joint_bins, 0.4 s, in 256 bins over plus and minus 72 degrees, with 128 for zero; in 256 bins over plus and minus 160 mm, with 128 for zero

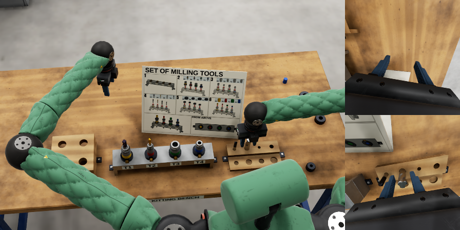R joints 100 42 -105 132 -91 78 85, 545 -84 868, 0 0 -100, 8 -100 0, 40. L joints 110 62 -111 95 -81 85 108, 802 477 952, 0 0 -100, 97 -23 0, 65. Torso joints 565. Base. Camera -387 272 2426, 57 -3 -82, -5 -100 0

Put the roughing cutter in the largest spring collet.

128 128 128 128 128 128 128 0 128 128 128 128 128 128 128 152 128 128 128 128
